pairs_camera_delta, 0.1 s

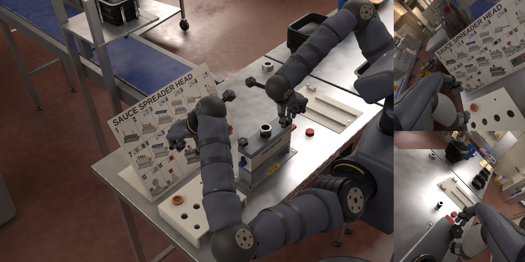R 292 -40 1385, 9 75 66, 58 -57 58, 42, tips 15 19 124, 24 76 125, 7 75 125, -10 40 60, -21 39 54. L -22 54 1195, 9 75 66, 78 35 -51, 44, tips 15 -17 124, 24 -76 125, 6 -76 125, -10 -40 66, -22 -39 59. Base. Camera 1070, -9 -75 -66

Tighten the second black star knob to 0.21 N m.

R: position x=+1 y=+0 z=+0 rotation rx=-2.5 ry=-21.0 rz=-18.4 grip=-1 thumb thumb_x=+0 thumb_y=+1 thumb_z=+1 index index_x=+0 index_y=-1 index_z=+0 middle middle_x=+0 middle_y=+1 middle_z=+0 ring ring_x=+0 ring_y=+0 ring_z=+3 little little_x=+0 little_y=+0 little_z=+2 | L: position x=+0 y=+0 z=-1 rotation rx=+0.0 ry=+0.0 rz=+0.0 grip=+1 thumb thumb_x=+0 thumb_y=+0 thumb_z=+0 index index_x=+0 index_y=+0 index_z=+0 middle middle_x=+0 middle_y=+0 middle_z=+0 ring ring_x=+0 ring_y=+0 ring_z=+0 little little_x=+0 little_y=+0 little_z=+0 | base forward=+0 left=+0 turn_left=+0.0
